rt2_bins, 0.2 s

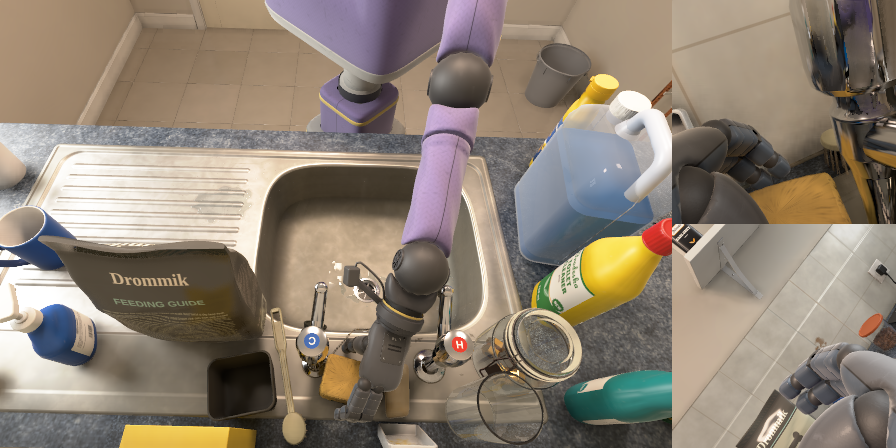R 407 -67 1285, 3 100 5, 100 -2 -8, 83, tips 17 -11 104, 26 92 107, 7 92 107. L 612 557 943, 41 -19 -89, -70 -69 -18, 80, tips 17 8 105, 26 -88 106, 7 -88 106. Camera 685 590 1521, -36 -35 -86, -72 69 2

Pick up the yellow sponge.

0 128 128 128 128 128 128 0 128 128 128 128 128 128 128 128 128 128 128 128 128 128 128 7 128 128 128 128 128 128 128 128 128
